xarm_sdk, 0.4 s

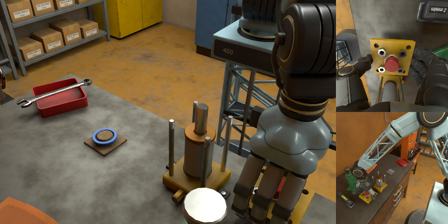R 622 275 978, -1 0 -100, 100 -2 -1, 97, tips 0 -62 176, 30 59 178, 0 59 178, -30 59 178. Base. Camera 1010 342 1398, -65 -49 -58, -61 79 0
arm.set_servo_cartesian([621.8, 275.2, 977.6, -179.7, -0.2, 89.1])
arm.set_gripper_position(543)
arm.move_thumb(0.0, -61.6, 176.1)
arm.move_index(30.3, 59.2, 178.3)
arm.move_middle(0.0, 59.0, 178.2)
arm.move_ring(-30.3, 58.8, 178.4)
base.move(0.0, 0.0, 0.0)

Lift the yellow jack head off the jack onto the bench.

arm.set_servo_cartesian([622.2, 273.8, 933.3, -180.0, -0.3, 89.2])
arm.set_gripper_position(459)
arm.move_thumb(0.0, -22.5, 171.1)
arm.move_index(30.3, 37.0, 177.2)
arm.move_middle(0.0, 36.8, 177.1)
arm.move_ring(-30.3, 36.6, 177.3)
